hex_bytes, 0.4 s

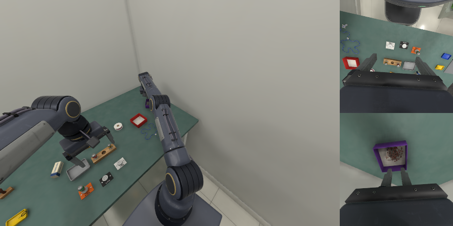R -176 584 788, -1 96 29, -100 0 -3, 24. L -280 416 209, 0 100 0, -61 0 -79, 110. Camera 658, 0 70 71, 100 0 0

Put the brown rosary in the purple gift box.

83F8014BA800800800C76800800800800800800000
